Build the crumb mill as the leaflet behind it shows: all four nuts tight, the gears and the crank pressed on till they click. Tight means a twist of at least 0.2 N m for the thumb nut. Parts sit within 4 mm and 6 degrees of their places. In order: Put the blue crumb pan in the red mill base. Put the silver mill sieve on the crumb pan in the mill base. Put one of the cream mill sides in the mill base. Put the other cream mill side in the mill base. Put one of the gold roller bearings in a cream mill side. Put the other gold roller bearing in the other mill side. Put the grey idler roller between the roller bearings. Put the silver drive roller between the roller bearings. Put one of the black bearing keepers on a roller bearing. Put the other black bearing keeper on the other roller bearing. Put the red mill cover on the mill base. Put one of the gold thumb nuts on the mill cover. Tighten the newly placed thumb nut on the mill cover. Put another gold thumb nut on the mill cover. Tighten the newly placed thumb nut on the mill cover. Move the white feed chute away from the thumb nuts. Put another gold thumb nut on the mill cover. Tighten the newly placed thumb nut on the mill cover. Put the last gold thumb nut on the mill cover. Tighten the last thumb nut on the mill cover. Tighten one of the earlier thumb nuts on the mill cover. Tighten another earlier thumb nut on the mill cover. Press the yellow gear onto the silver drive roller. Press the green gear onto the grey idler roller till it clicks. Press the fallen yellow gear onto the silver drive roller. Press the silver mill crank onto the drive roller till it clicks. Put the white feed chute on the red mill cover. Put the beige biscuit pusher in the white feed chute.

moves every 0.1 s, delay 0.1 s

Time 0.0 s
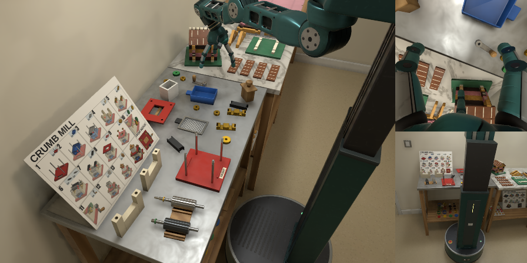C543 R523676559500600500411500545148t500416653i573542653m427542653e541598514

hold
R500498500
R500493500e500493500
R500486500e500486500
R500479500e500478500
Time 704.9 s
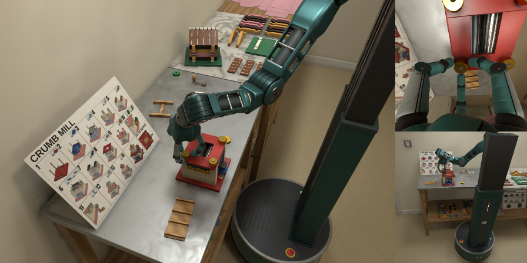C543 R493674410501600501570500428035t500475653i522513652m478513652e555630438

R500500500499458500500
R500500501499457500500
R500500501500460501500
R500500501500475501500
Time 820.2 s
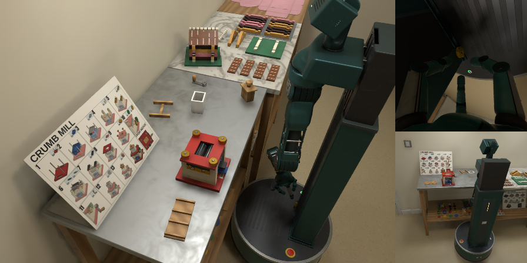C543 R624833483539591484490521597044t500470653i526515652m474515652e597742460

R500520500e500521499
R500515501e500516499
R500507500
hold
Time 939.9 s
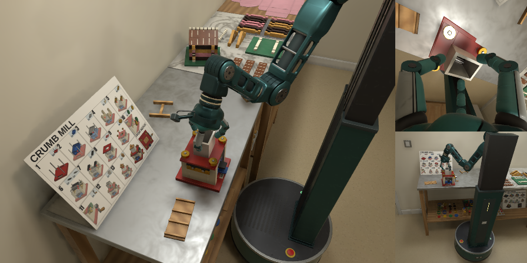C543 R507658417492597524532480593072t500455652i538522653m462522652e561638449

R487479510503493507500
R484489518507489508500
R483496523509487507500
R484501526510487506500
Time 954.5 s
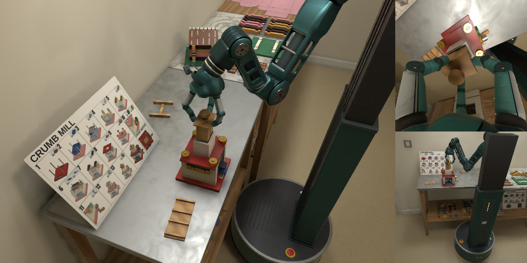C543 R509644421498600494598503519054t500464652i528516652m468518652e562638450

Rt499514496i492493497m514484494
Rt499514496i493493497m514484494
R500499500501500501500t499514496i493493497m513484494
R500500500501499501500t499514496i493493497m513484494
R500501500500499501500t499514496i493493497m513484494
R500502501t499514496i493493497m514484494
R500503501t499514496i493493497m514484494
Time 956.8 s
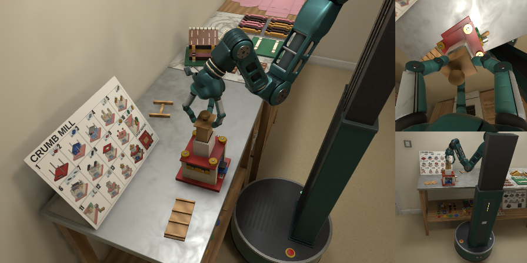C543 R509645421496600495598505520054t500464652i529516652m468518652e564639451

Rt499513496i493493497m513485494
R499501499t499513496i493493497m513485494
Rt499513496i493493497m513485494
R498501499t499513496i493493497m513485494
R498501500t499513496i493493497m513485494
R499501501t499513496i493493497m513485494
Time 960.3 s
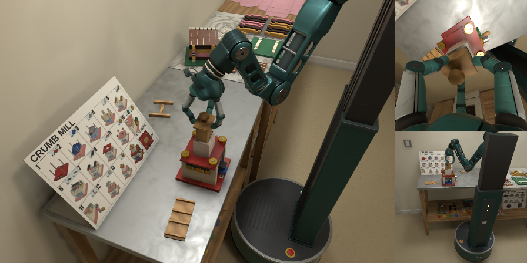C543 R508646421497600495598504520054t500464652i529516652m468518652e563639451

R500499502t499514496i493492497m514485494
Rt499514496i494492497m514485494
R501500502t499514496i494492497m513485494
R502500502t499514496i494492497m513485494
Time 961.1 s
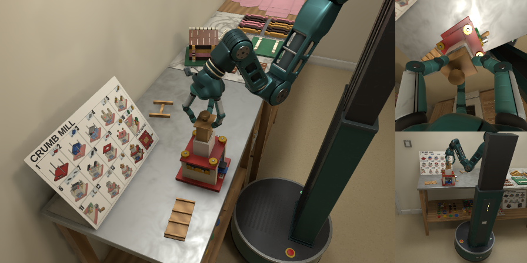C543 R509646422497600495598504520054t500464652i529516652m468518652e564640451

R500500499t499514496i494492497m513485494
R500500500t499514496i494492497m513485494
Rt499514496i494492498m514485494
Rt499514496i494492498m514485494
Rt499514496i494492498m513485494
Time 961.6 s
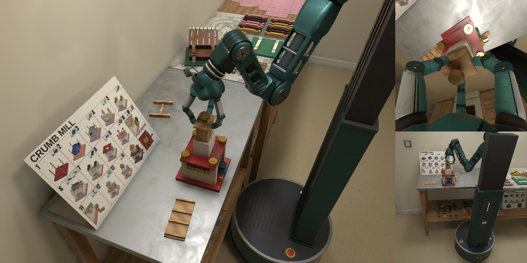C543 R509646421497600495598504520054t500464652i529517652m468518652e564640451

Rt499513496i493492497m513485494
Rt499514496i493492497m513485494
Rt499514496i494492497m514485494
Rt499514496i494492498m514485494
R500501500t499514496i494492498m513485494
R500505500t499514496i494492497m513485494
R500510500t499514496i494492497m513485494
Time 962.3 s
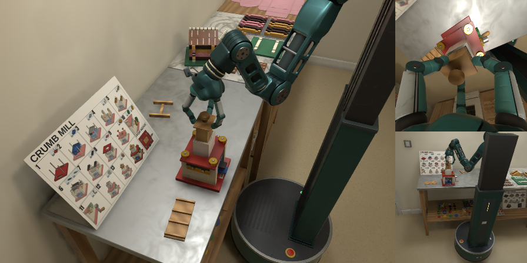C543 R509647421497600495598504520054t500464652i529517652m468518652e564640452

R500512500t499514496i494492497m514485494
R501513501t499514496i494492498m514485494
R500513501t499514496i494492498m513485494
R500513500t499514496i494492498m513485494
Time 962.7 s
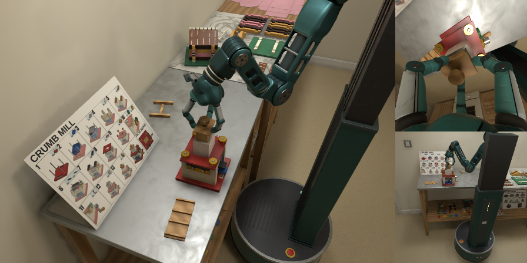C543 R509652421497600495598504520054t500464652i529517652m468518652e568642454

R500512500t499514496i494492497m513485494
R501512500t499514496i494492497m514485494
R501512500t499514496i494492497m514485494
R500510500t499514496i494492498m514485494
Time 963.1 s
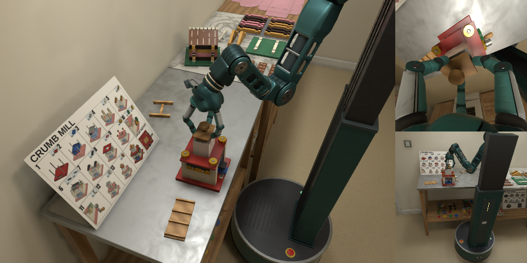C543 R509658421497600495598504520054t500464652i529516652m468518652e571643456

R500506500t499514496i494492498m513485494
Rt499514496i494492498m513485494
Rt499514496i494492497m513485494
R500500500t499514496i494492497m513485494
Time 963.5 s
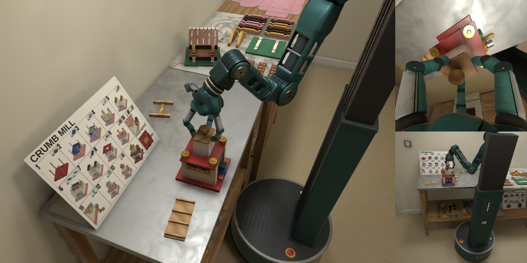C543 R509660421497600495598504520054t500463652i529517652m468518652e572644456

Rt499514496i494492497m513485494
Rt499514496i494492498m513485494
Rt499510497i496494498m511490496
Rt500503499i498498499m504496499
Rt500499500i501500500m499500500
Rt500499500i501501500
Rt500499500i502501500m499501500
Rt500498500i502501500m498501500
Rt500496500i505503500m496502500
Rt500496500i506503500m496502500
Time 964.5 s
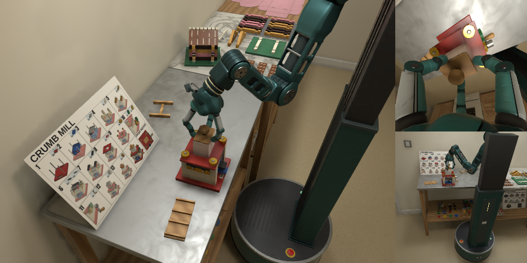C543 R509660421497600495598504520060t500460652i531518652m466520652e572644456

Rt500498500m498501500
hold
hold
hold
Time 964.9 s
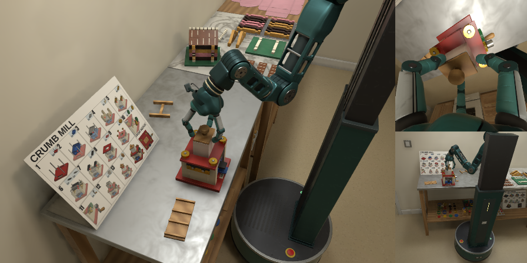C543 R509660421497600495598504520068t500457652i536521652m463521652e572644456

R500494500
R500486500
R500481500
R500479500
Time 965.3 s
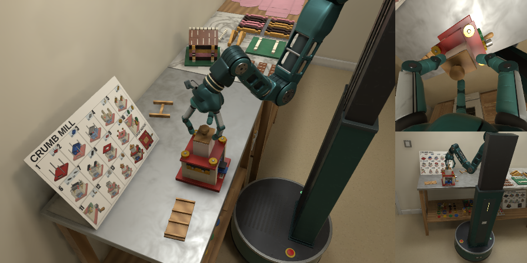C543 R509655421496600495598505520068t500457652i536521652m463521652e569643455

R500479500
R500482500
R500490500
R500496500
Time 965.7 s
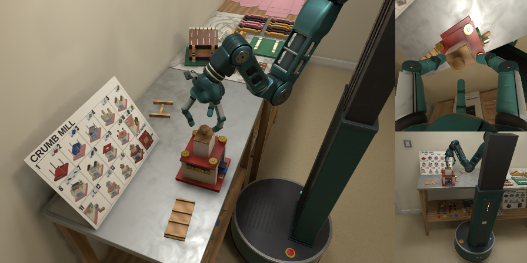C543 R509648421497600495598504520068t500457652i536521652m463521652e565640452

hold
hold
R498491502
R495482503
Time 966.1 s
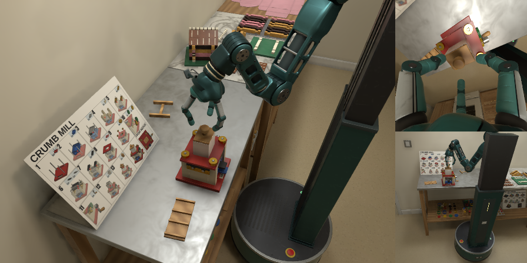C543 R509646422497600495598504520068t500457652i536521652m463521652e564640451

R489479505
R483481508
R481487509
R483493509
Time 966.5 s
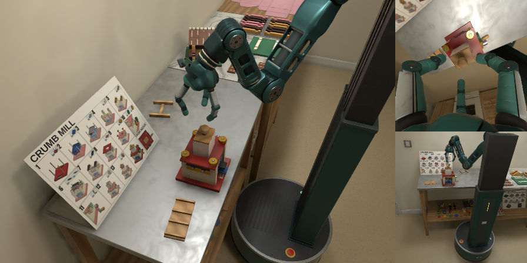C543 R502638424497600495598504520068t500457652i536521652m463521652e556635450

R490497505
hold
hold
hold
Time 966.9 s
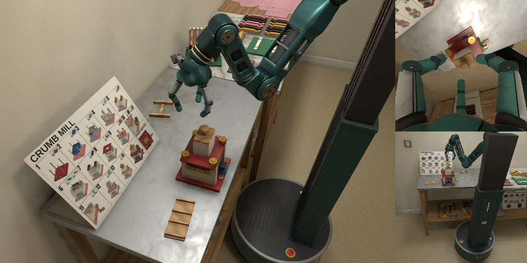C543 R500638426497600495598504520068t500457652i536521652m463521652e554634450

hold
hold
R500500501
hold
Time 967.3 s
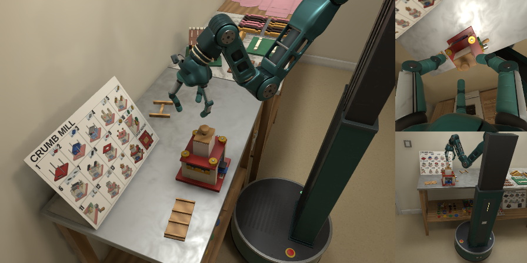C543 R500638426497600495598504520068t500457652i536521652m463521652e554634450

hold
hold
hold
hold
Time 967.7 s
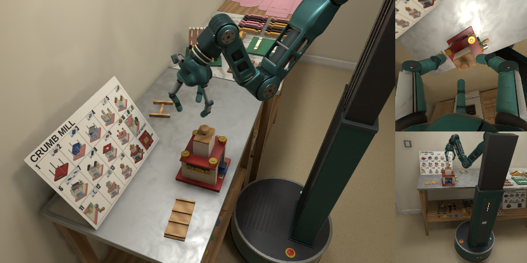C543 R500638426497600495598504520068t500457652i536521652m463521652e554634450

hold
hold
hold
hold
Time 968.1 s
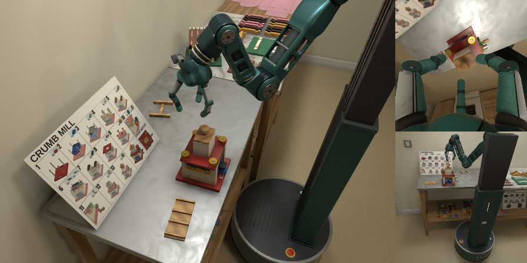C543 R500638426497600495598504520068t500457652i536521652m463521652e554634450

done
